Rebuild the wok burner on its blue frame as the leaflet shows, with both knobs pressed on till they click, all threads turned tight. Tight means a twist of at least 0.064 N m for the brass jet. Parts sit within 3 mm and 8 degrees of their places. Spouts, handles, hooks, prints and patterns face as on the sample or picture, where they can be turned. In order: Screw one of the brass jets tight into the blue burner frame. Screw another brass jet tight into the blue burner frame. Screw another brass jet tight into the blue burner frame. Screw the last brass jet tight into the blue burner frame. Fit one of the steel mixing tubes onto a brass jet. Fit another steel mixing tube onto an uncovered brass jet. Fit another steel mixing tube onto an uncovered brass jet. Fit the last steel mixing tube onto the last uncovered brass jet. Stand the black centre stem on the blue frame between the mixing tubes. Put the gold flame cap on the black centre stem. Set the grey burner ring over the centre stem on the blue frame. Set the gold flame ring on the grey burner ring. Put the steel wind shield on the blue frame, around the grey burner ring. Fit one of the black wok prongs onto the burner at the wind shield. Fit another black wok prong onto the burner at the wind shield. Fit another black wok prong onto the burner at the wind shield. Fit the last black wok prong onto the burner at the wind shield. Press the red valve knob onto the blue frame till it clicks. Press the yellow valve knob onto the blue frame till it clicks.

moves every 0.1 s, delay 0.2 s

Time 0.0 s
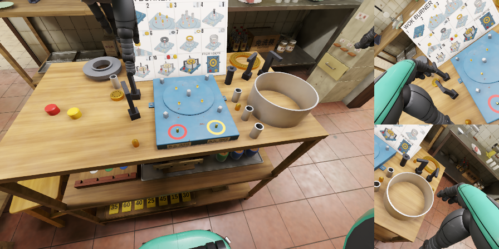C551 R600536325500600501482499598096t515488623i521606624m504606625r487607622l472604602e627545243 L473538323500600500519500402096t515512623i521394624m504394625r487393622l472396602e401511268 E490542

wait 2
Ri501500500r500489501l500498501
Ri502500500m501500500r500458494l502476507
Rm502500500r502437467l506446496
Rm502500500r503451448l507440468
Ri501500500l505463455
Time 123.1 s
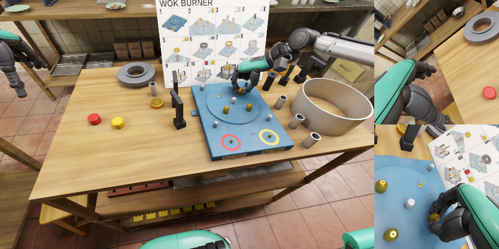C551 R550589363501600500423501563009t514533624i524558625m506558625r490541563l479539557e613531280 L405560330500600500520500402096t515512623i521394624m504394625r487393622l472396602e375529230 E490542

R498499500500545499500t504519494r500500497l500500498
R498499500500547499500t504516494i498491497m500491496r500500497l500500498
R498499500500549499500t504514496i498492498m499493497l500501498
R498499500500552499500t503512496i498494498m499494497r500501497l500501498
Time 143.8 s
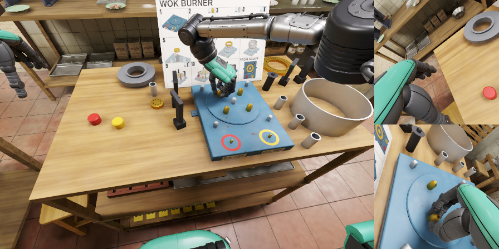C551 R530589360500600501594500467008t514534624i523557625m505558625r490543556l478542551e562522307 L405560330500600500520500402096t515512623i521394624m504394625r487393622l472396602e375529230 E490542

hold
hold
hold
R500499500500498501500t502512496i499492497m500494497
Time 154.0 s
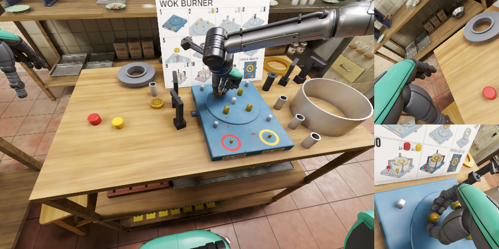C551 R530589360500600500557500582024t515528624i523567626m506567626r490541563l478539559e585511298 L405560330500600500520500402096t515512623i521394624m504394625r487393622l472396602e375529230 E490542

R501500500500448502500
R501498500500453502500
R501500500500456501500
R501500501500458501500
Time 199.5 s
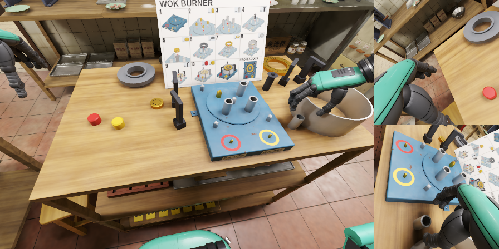C551 R592583333499600499406499533057t515510625i523583625m506583625r490540566l479539560e628532247 L405560330500600500520500402096t515512623i521394624m504394625r487393622l472396602e375529230 E490542

hold
hold
R499507500t500505500i500495500m500495500
R499513500
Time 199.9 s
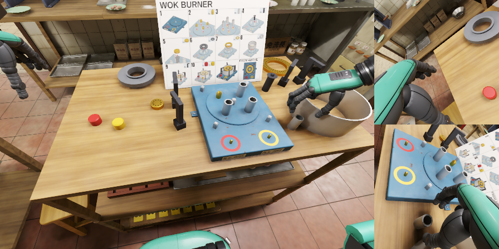C551 R592584334500600500406500534057t515510625i523583625m506583625r490540566l479539560e628532247 L405561330500600500520500402096t515512623i521394624m504394625r487393622l472396602e375529230 E490542

R500517499i500495500m500495500
R500516500t500504500i500495500m500495500
R500516499t500504500i500495500m500495500
R500513500t500504500i500495500m500495500
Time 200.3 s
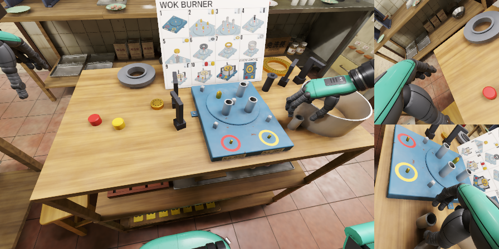C551 R592589334500600500406500534047t515515625i523577625m506578625r490540566l479539560e628532247 L405561330500600500520500402096t515512623i521394624m504394625r487393622l472396602e375529230 E490542

R500508500t500504500i500495500m500495500
Rt500505500i500495500m500495500
Rt500505500i500495500m500495500
Rt500505500i500495500m500495500
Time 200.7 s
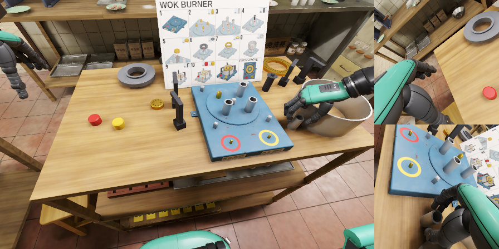C551 R592594334500600500406500534036t515520625i523571626m506571625r490540566l479539560e628533248 L405561330500600500520500402096t515512623i521394624m504394625r487393622l472396602e375529230 E490542

Rt500505500i500495500m500495500
Rt500505500i500495500m500495500
Rt500505500i500494500m500495500
Rt499503500i500499500m500495500
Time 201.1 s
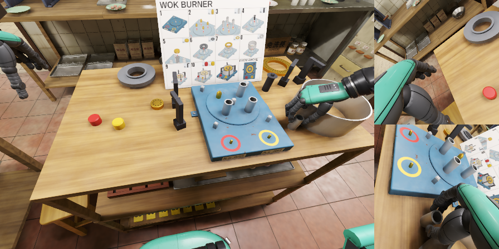C551 R592594334500600500406500534023t515526625i523565626m506565625r490540566l479539560e628533248 L405561330500600500520500402096t515512623i521394624m504394625r487393622l472396602e375529230 E490542

Rt500503499i500498499m500499499
Rt501510497i499495498m500498498r500500499l500500499
Rt501515496i499493498m500495497r500500497l501500497
R500493500
R500481500t501513497i499492498r500500497l501501497
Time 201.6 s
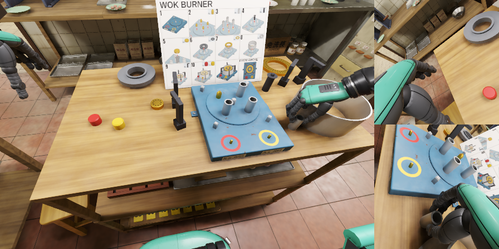C551 R592594334500600500406500534020t515527625i524563625m506562625r490540566l479539560e628533248 L405561330500600500520500402096t515512623i521394624m504394625r487393622l472396602e375529230 E490542

R498466501m500494498r500500497l501501497
R496453502r500500497
R488450505t502515496m500493498r500500497l500500498
R476454511t502517495i498491497m500493497r500500497l500500498
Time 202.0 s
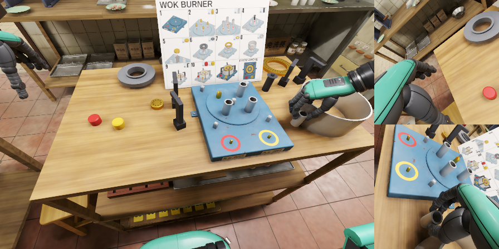C551 R592587334500600500406500534018t515528624i524563626m506562625r490540562l479540556e628532247 L405561330500600500520500402096t515512623i521394624m504394625r487393622l472396602e375529230 E490542

R463467517t502518495i498490497l500500498
R454481521r500501498l500501498
R449493522e490491533
R447498522e488490535
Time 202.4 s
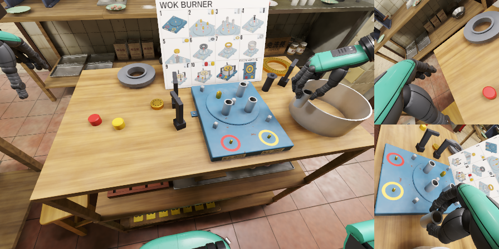C551 R583569338500600500406500534018t515529624i524562626m506562625r490540559l479540553e627530253 L405561330500600500520500402096t515512623i521394624m504394625r487393622l472396602e375529230 E490542

R448499523t502517495r499501499l500501499e484488537
R448500523e481490537
R448499523e479490535
R448500523r500501499
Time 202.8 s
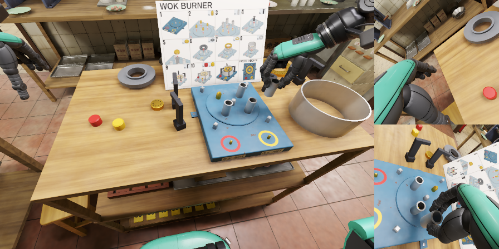C551 R562568347500600500406500534018t515529624i524562626m506562625r490541557l479541551e621527267 L405561330500600500520500402096t515512623i521394624m504394625r487393622l472396602e375529230 E490542

R450503522
R452510521
R463517516
R480522509
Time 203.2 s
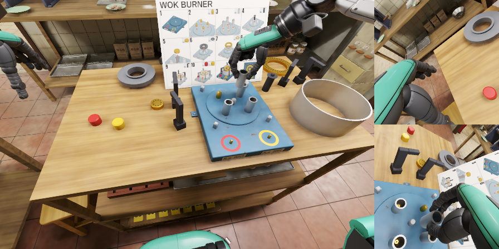C551 R541567356500600500406500534018t515529624i524562626m506562625r490542556l478542551e611523282 L405561330500600500520500402096t515512623i521394624m504394625r487393622l472396602e375529230 E490542

R494519503
R500510500
hold
hold
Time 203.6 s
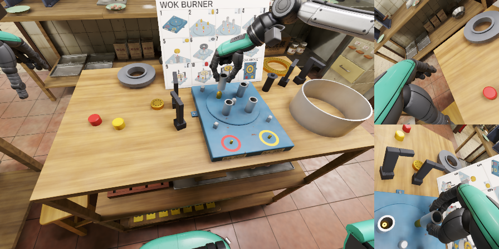C551 R531575360500600500406500534018t515529624i524562626m506562625r490542556l478542551e605524288 L405561330500600500520500402096t515512623i521394624m504394625r487393622l472396602e376529230 E490542

R500500500
hold
hold
R500501500499500501500
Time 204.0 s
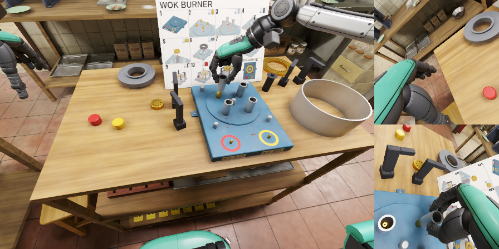C551 R530576360500600500406500534018t515529624i524562626m506562625r490542556l478542551e605525288 L405561330500600500520500402096t515512623i521394624m504394625r487393622l472396602e375529230 E490542

R500503500499500502500
R500507500499500502500e500500500
R500509500
R500511499
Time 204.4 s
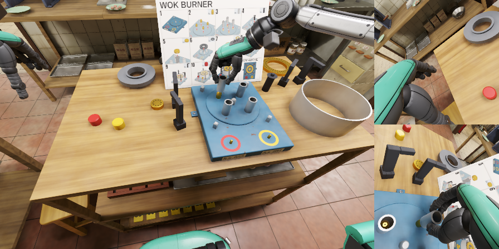C551 R530576360499600500406499534018t515529624i524562626m506562625r490542556l478542551e605525288 L405561330500600500520500402096t515512623i521394624m504394625r487393622l472396602e375529230 E490542

R500512499
R500512499
R500512500
R500509500
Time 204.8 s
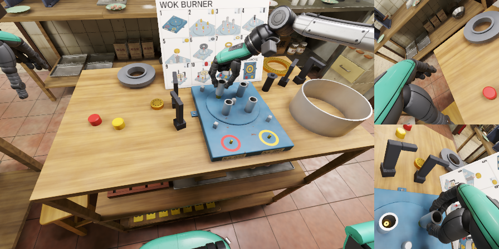C551 R530580360498600499406498534018t515529624i524562626m506562625r490542556l478542551e605526288 L405561330500600500520500402096t515512623i521394624m504394625r487393622l472396602e375529230 E490542

R500506500
Rt503517495
hold
hold
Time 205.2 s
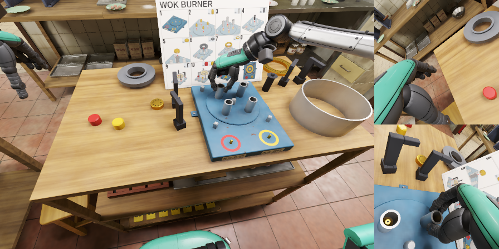C551 R530585360498600499406498534018t516529624i524562626m506561625r490542556l478542551e604527289 L405561330500600500520500402096t515512623i521394624m504394625r487393622l472396602e375529230 E490542

Rt502513496i499492497m499495498
Rt500504499i500497499m500498499
Rt500499500i500501500m500501500
R501500499t500499500m501501500
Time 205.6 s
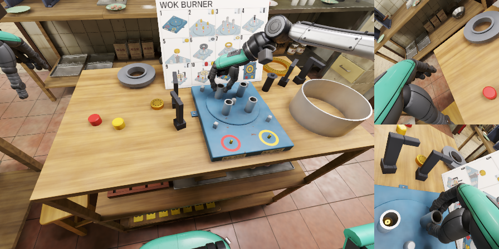C551 R530585360498600499406498534018t516529624i524563626m506562625r490542556l478542551e604527289 L405561330500600500520500402096t515512623i521394624m504394625r487393622l472396602e375529230 E490542

R501489500500501500500t500498500i499502500m500502500
R504477501500502500500t500498500i500502500m500503500
R517472508500503500500t500495500i500507500m500506500r500499501l500499501
R534476514500503499500t500490500i500511500m500511500r500497503e505491494
R546486519500504499500t499486500i500514500m500515501r500499506l500498505
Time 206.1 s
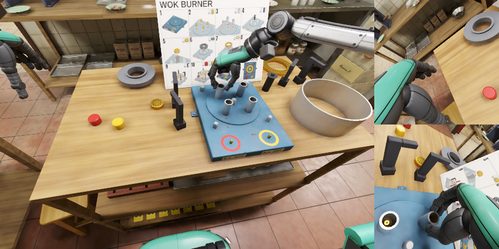C551 R531581360498600499406498535024t516526624i524565626m506564625r490542556l478542551e605526288 L405561330500600500520500402096t515512623i521394624m504394625r487393622l472396602e375529230 E490542

R551493522500504499500t499484500i500516500m500517501r500499505l501499504
R553500522500504499500t499489500m500512500l501498504
R553500523500504500500r500500502l501499503
R553500523500504499500r500500502
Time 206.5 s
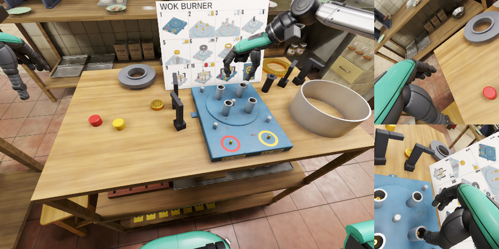C551 R547575368499600499408499540054t515511625i524581626m506581626r490540561l478540555e607525286 L405561331500600500520500402096t515512623i521394624m504394625r487393622l472396602e375529230 E490542

R552499522500504499500m500501500r500500502l500500502e492499508
R551499522500504499500r500500502
R548500520501504499500r500500502
R535507515501504499500l500501501
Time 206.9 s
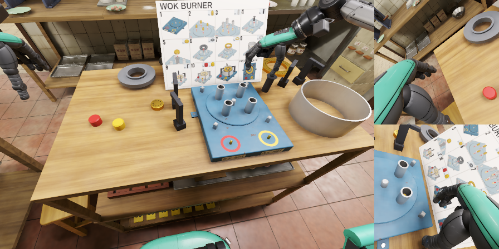C551 R569575377499600499411500545066t514506625i524587626m506587625r490540564l479538558e605527288 L405561331500600500520500402096t515512623i521394624m504394625r487393622l472396602e375529230 E490542

R521513509
R509511504500501499500
hold
hold
